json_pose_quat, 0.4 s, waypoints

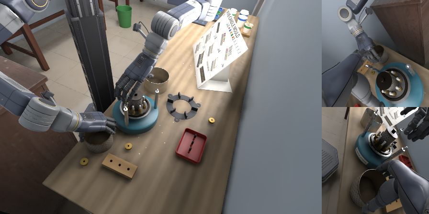R 468 -185 70, 0 0 -100, -4 100 0, 93, tips 15 -9 124, 21 99 126, 4 99 125, -12 95 122, -27 93 108. L 428 -3 182, 0 1 -100, -22 98 1, 96, tips 14 35 108, 21 -129 108, 4 -128 110, -13 -123 109, -32 -110 97. Base. Camera 847 -221 649, -48 41 -77, 55 83 10
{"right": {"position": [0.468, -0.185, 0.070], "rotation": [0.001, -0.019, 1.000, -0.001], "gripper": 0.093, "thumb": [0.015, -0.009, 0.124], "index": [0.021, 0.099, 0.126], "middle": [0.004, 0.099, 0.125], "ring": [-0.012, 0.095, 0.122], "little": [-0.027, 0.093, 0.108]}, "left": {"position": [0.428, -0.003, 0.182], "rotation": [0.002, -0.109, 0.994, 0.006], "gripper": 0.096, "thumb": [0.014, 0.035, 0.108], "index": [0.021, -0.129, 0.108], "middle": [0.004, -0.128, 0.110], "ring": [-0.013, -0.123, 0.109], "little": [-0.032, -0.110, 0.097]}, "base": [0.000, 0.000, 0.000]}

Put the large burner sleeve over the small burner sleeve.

{"right": {"position": [0.469, -0.184, 0.077], "rotation": [0.000, -0.023, 1.000, 0.000], "gripper": 0.079, "thumb": [0.014, 0.022, 0.127], "index": [0.019, 0.083, 0.128], "middle": [0.005, 0.085, 0.125], "ring": [-0.012, 0.091, 0.122], "little": [-0.027, 0.095, 0.108]}, "left": {"position": [0.425, 0.001, 0.189], "rotation": [0.001, -0.096, 0.995, 0.007], "thumb": [0.015, 0.034, 0.108], "index": [0.021, -0.128, 0.108], "middle": [0.004, -0.129, 0.108], "ring": [-0.013, -0.127, 0.108], "little": [-0.030, -0.122, 0.087]}}
